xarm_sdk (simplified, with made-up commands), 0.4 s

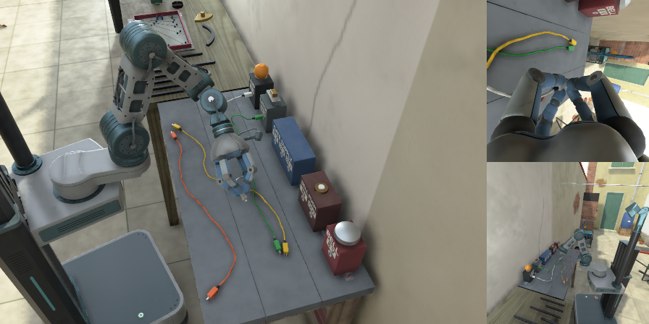R 440 -321 103, -13 -81 -57, -76 -29 58, 10, tips 0 -19 156, 10 0 153, 0 10 153, -19 0 156. Camera 48 -985 990, 36 60 -71, 86 -52 0
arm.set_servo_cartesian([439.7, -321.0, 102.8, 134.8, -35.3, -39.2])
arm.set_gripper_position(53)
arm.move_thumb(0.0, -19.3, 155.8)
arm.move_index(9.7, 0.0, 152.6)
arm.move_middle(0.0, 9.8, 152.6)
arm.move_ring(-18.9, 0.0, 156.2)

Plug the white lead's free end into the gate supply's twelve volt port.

arm.set_servo_cartesian([462.9, -287.9, 108.1, 134.8, -35.2, -22.0])
arm.set_gripper_position(0)
arm.move_thumb(0.0, -9.5, 151.2)
arm.move_index(0.6, 0.0, 146.6)
arm.move_middle(0.0, 0.2, 146.8)
arm.move_ring(-1.0, 0.0, 146.4)
